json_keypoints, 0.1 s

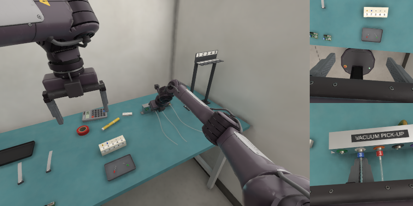R 770 -376 818, 55 0 -83, -1 -100 0, 4. L 512 -11 1103, 0 0 -100, 0 -100 0, 110. Camera 137 -44 1350, 74 -39 -56, -46 -89 0
{"right": {"points": [704.0, -375.3, 918.5, 770.2, -363.6, 818.3, 770.0, -387.6, 818.3]}, "left": {"points": [512.4, -11.5, 1222.8, 512.1, -76.3, 1102.7, 512.3, 53.7, 1102.9]}}

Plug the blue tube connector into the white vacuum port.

{"right": {"points": [702.1, -375.7, 918.3, 768.2, -349.0, 818.1, 767.9, -403.0, 818.0]}, "left": {"points": [512.0, -11.8, 1222.9, 511.6, -76.5, 1102.7, 511.9, 53.5, 1103.0]}}
